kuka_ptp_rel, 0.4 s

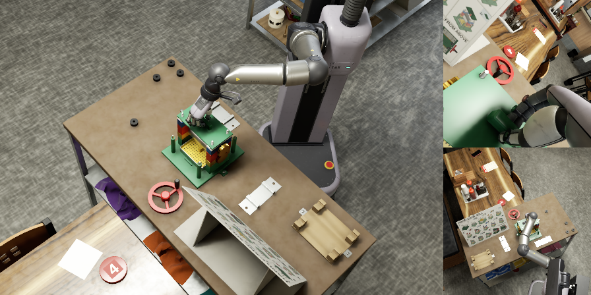R joints 115 -3 -87 99 -95 65 133, 378 -514 199, -10 13 -99, 60 -79 -17, 8, tips 10 23 106, 17 43 101, 5 44 100, -11 68 102. Torso joints 764. Base. Camera 1411 -588 1646, -54 7 -84, 5 100 6

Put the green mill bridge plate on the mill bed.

PTP_REL {A1 -0.08, A2 0.01, A3 0.13, A4 0.12, A5 0.15, A6 -0.12, A7 -0.13}
GRIP(42.9)
SET_thumb({thumb_x 6.5, thumb_y -52.6, thumb_z 7.5})
SET_index({index_x -0.5, index_y 23.9, index_z 6.4})
SET_middle({middle_x 1.7, middle_y 25.9, middle_z 9.4})
